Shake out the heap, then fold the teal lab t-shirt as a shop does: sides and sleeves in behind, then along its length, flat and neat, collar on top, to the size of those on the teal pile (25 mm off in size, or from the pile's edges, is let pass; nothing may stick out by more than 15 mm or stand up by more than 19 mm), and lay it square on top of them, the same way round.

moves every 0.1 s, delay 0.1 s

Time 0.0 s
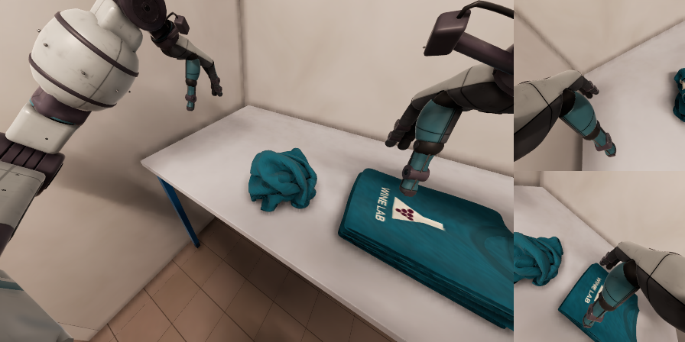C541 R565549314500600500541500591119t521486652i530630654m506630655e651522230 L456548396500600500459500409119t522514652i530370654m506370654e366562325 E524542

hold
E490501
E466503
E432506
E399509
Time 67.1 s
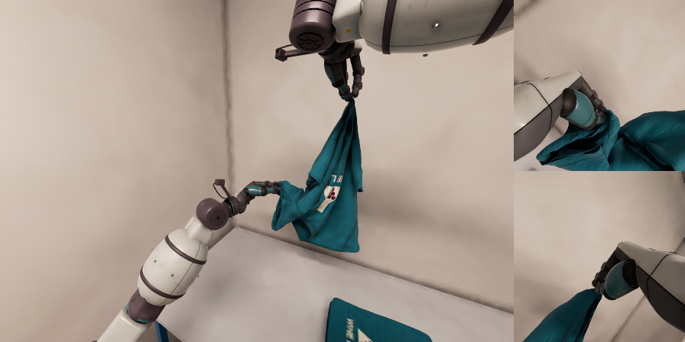C514 R563477384547576544555435552000t518551652i530558654m505566654e607472267 L517553403600492501501498400000t522454654i531435656m506437654e404636314 E517514

R512517493500490501500 L479461511499490510500
R513518493500490500500e533521488 L485459509498490509500
R514517493500490500500e532523490 L489456509497490509500
R513517493500491500500 L490455509497489508500
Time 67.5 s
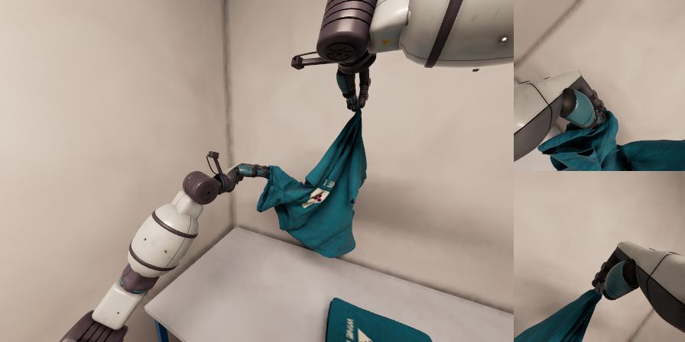C514 R568484382540576550548435560000t518551652i530558654m505566654e620478262 L508538409599506514514498401000t522453654i531434656m506437654e401623325 E517514

R513516494500491501500 L490456509497489508500
R512517494499490501500 L489457508497489509500e504452529
R512516493500490500500 L488455508497490509500e504448529
R512516492500490500500 L488454508497490509500e507447526
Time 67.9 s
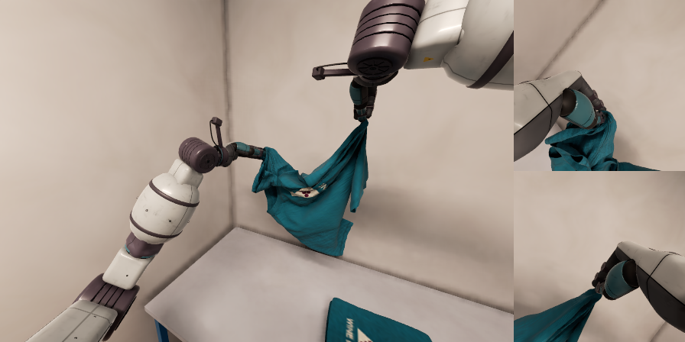C514 R573491380533577555539436566000t518551652i530558654m505566654e631487256 L503521413594518528530496405000t522453654i531434656m506437654e403605337 E517514

R513517493500490501500 L490455508496490509500e510447524
R513516493500490501500 L491454508497489508500t504462483e512445521
R513518494500490500500 L490456508497489509500
R513517494500491500500m502490495 L490456508497489509500
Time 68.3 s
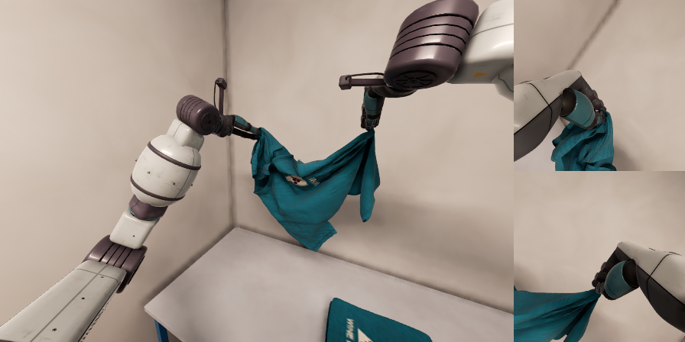C514 R577498377525577559530436571000t518551652i530558654m505566654e641495249 L498502417586531540544496410000t522453654i531434656m506437654e407583347 E517514

R512517494500491501500 L489454508497489508500
R511516494500491501500 L490459508497490508500
R510514494500491500500 L492463507497491507500
R508510496500493500500 L494471506498493506500e508463503
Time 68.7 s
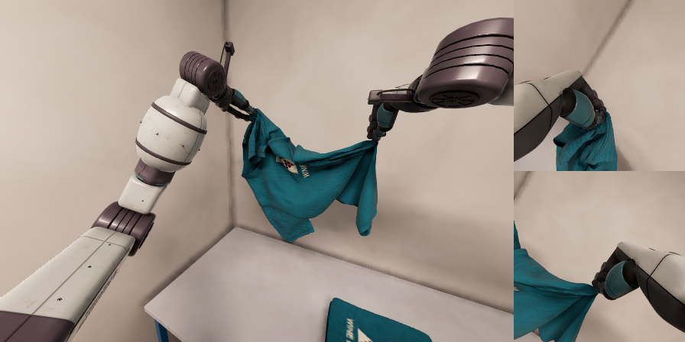C514 R582505374517577562520436574000t519552652i530558654m506566654e650504241 L493485421575543550557498418000t522453654i531434656m506437654e413562352 E517514

R506507497500495501500 L495479504499495504500
R502504499 L496490503
hold
hold
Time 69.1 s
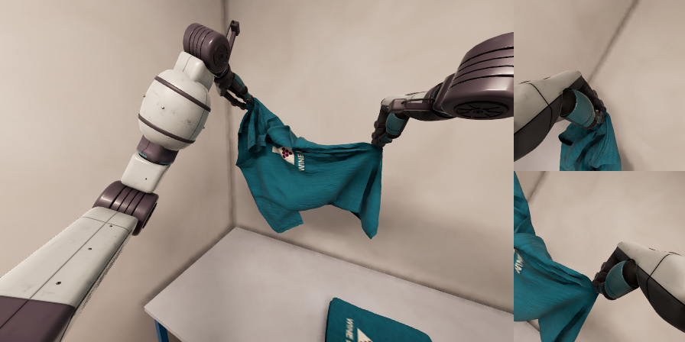C514 R584508373512577563515436575000t519552652i530558654m506566654e653509237 L491476423568548554562500422000t522453654i531434656m506437654e415550353 E517514

L499500500
hold
hold
L500499499500499500500
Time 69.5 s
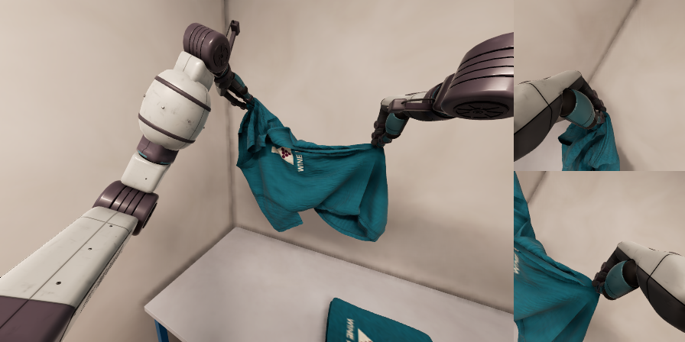C514 R584508373512577563515436575000t518552652i530558654m506566654e653509237 L491476423569548555562500422000t522453654i531434656m506437654e416550353 E517514

R500500499
hold
hold
L500500500
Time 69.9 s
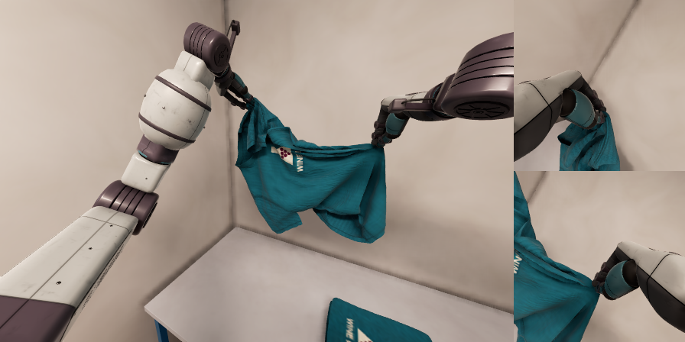C514 R584508373512577563515436575000t518552652i530558654m506566654e653509237 L491476423568548555563500422000t522453654i531434656m506437654e416550353 E517514

hold
hold
hold
hold
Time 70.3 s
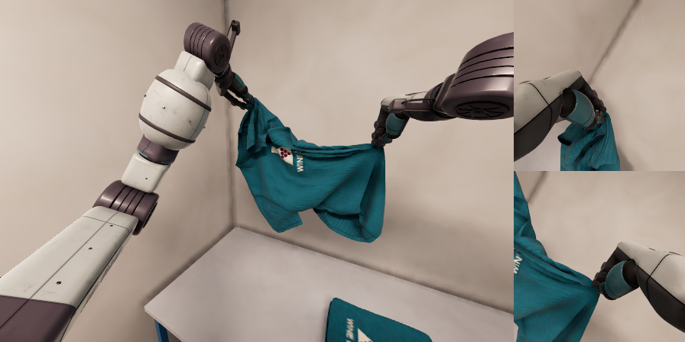C514 R584508373512577563515436575000t518552652i530558654m506566654e653509237 L491476423568548555563500422000t522453654i531434656m506437654e416550353 E517514

hold
hold
hold
hold
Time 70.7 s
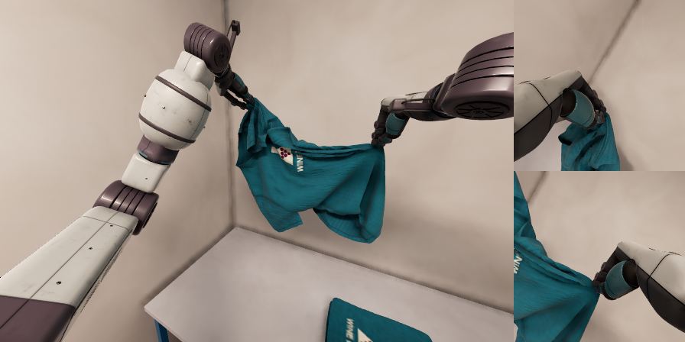C514 R584508373512577563515436575000t518552652i530558654m506566654e653509237 L491476423568548555563500422000t522453654i531434656m506437654e416550353 E517514

hold
hold
hold
R497505502 L500499500500499500500
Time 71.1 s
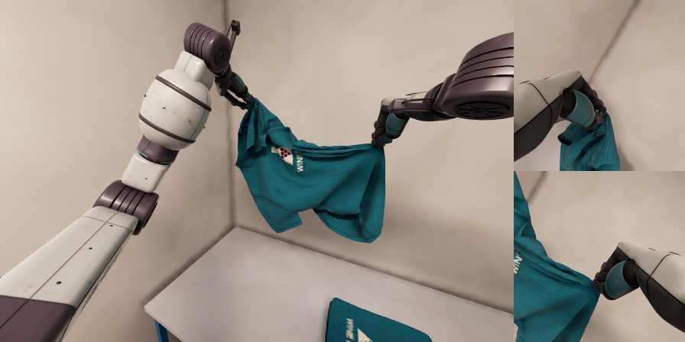C514 R584508373512577563515436575000t518552652i530558654m506566654e653509237 L491476423568548555563500422000t522453654i531434656m506437654e416550353 E517514

R493511504500499499500 L501497499500497500500
R487518507500498499500e497500509 L503496499499495500500
R483522509500497500500 L504495498499493501500
R480526511500496500500 L504494498499492501500
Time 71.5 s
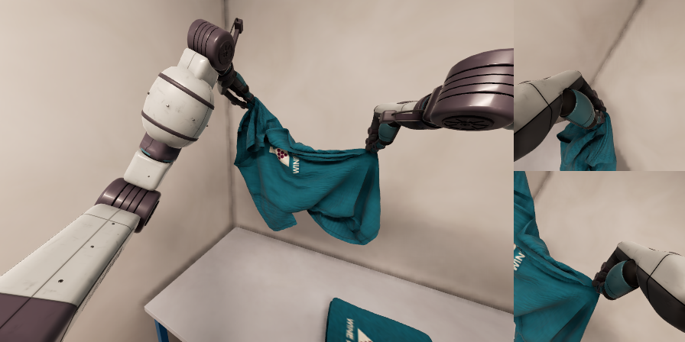C514 R581513375511576563513436575000t518552652i530558654m506566654e653510239 L492475422565549558567499426000t522453654i531434656m506437654e417549353 E517514

R479530512500496500500 L504493498498491501500
R478531512500496500500 L504492498498490501500
R477531512500496500500 L505492497499490502500
R478531512500496500500e494507520 L505493497499490502500
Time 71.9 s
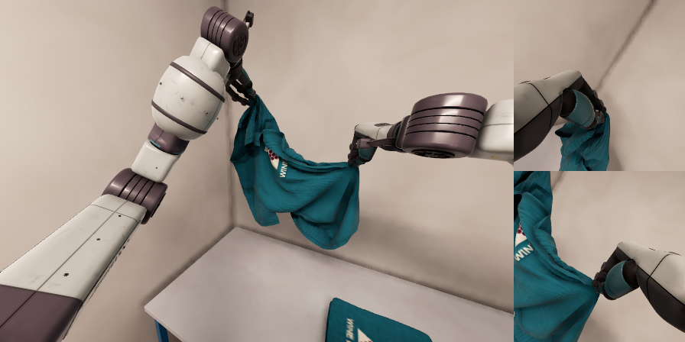C514 R571525380508577564509436576000t518552652i530558654m506566654e651513246 L493472422556551565576499435000t522453654i531434656m506437654e422543354 E517514

R477531512500496500500e494507520 L505493497499490501500e511482500
R477531511500496500500e494509521 L504492497499490501500e505477497
R477531511500496500500e493512522 L504493497498491501500e499472495
R477530512500496500500e493512522 L506491497499491501500e490461490
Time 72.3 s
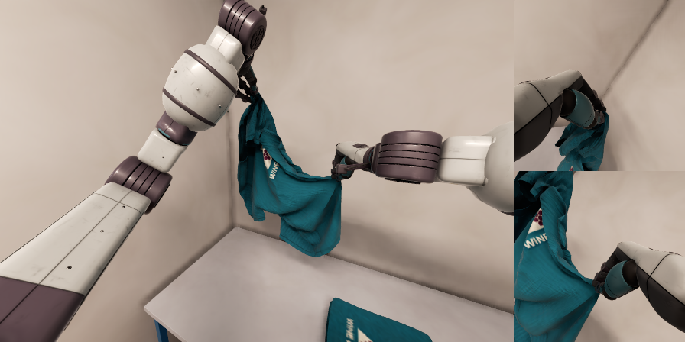C514 R562538385505577564505436577000t518552652i530558654m506566654e649516255 L494469421546553571584500446000t522453654i531434656m506437655e426535354 E517514

R478530512500496500500e492513522 L505493498498491501500e483454485
R479529511501497500500e492513521 L503493498498492501500e484454483
R481525509501497500500 L501493497499493501500e489460484
R485521507 L501496498499494501500e494471488
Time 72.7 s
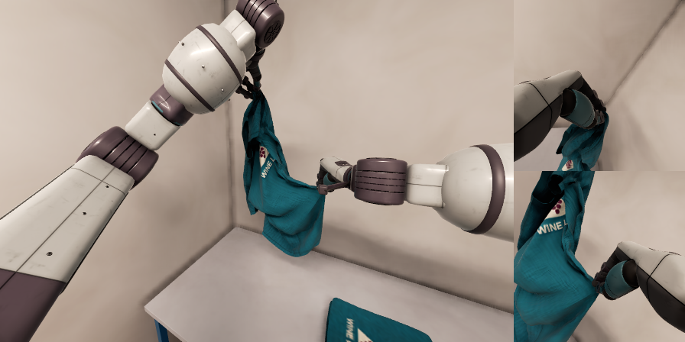C514 R553550390502576564501436576000t518552652i530558654m506566654e646521264 L496467421536555575590500457000t522452654i531434656m506437655e422518349 E517514

R490514506500498500500 L501497499499496500500e498479492
R495508503 L501498500499498500500e499489495
R499502501
hold
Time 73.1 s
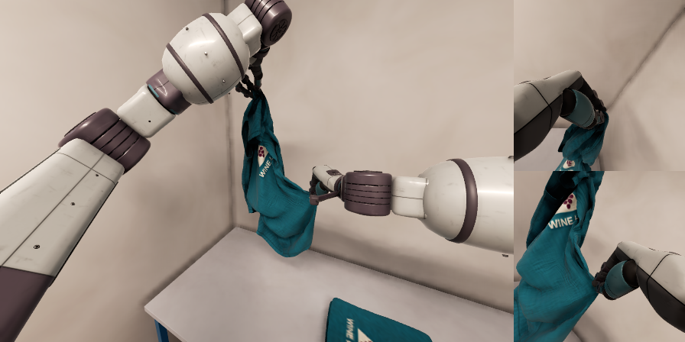C514 R549556392500577564499436577000t518552652i530558654m506566654e644524269 L496466420531556577593500462000t522452654i531434656m506437655e420509345 E517514

hold
hold
hold
L501499500
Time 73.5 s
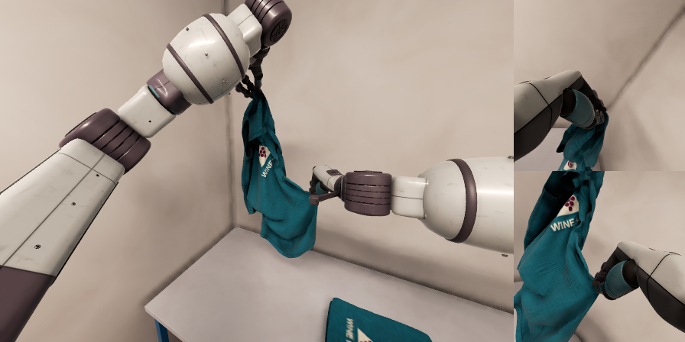C514 R549556392500577564499436577000t518552652i530558654m506566654e644524269 L496466421531556576593500462000t522452654i531434656m506437655e420509345 E517514

hold
hold
hold
hold
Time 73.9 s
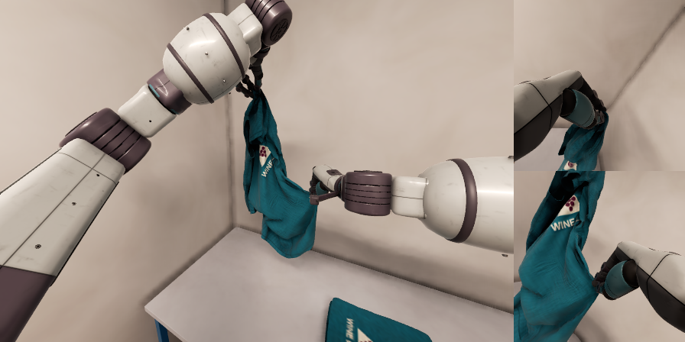C514 R549556392500577564500436577000t518552652i530558654m506566654e644524269 L496466420531556576593500462000t522452654i531434656m506437655e420509345 E517514

hold
hold
Rt507528487i498482491m500491495
Rt505510495i499498498m500503498
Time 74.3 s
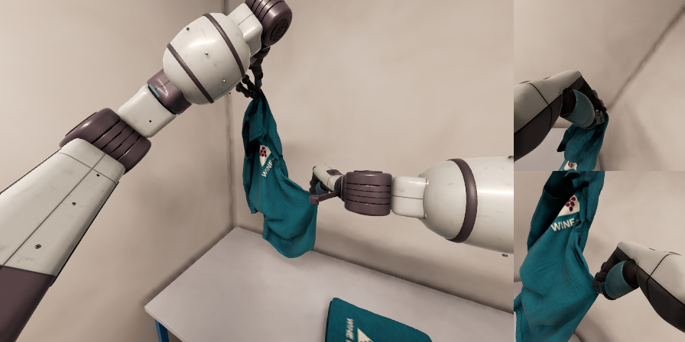C514 R549556392500577564500436577000t518552652i530558654m506566654e644524269 L496466421531556576593500462000t522452654i531434656m506437655e420509345 E517514

Rt503484501i501524503m500514499
R500500500t503471502i501534502m500519500
Rt503470503i501526501m500518501
Rt501482501i499516499m500515502
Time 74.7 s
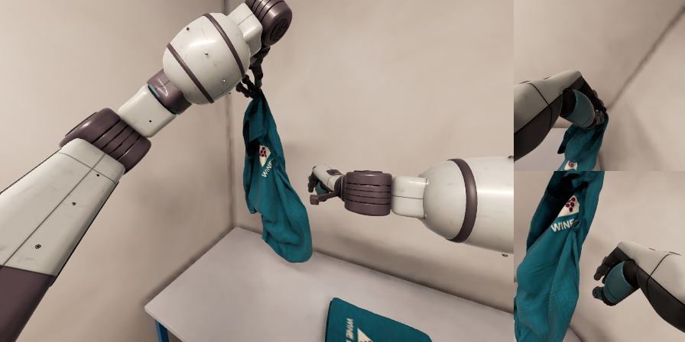C514 R549556392500577564500436577029t521534653i531584656m506582654e644524269 L496466420531556576593500462000t522452654i531434656m506437655e420509345 E517514

Rm500509501
Ri499503499
hold
hold
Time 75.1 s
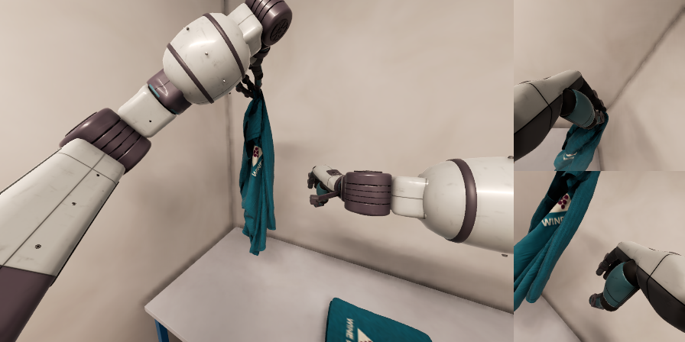C514 R549556392500577564500436577050t522522654i530593655m506593655e644524269 L496466421531556576593500462000t522452654i531434656m506437655e420509345 E517514

hold
hold
hold
hold
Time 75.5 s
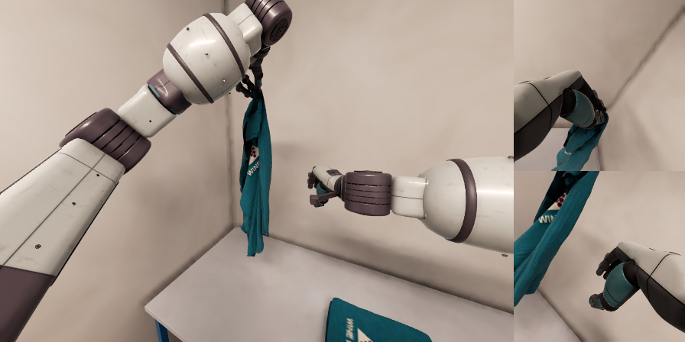C514 R549556392500577564499436577051t522522654i530593654m506593655e644524269 L496466421531556576593500462000t522452654i531434656m506437655e420509345 E517514

hold
hold
hold
R502500494501500500500
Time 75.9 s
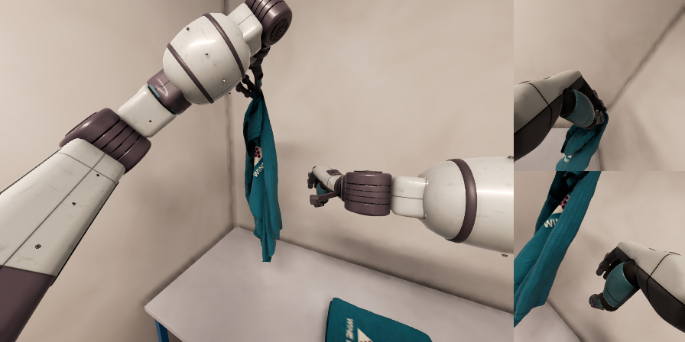C514 R549556392500577564499436577051t522522654i530593654m506593655e644524269 L496466421531556576593500462000t522452654i531434656m506437655e420509345 E517514

R504500487502499500500
R507501478503498500500 L500499499
R508501472503498500500
R511501467504498500500
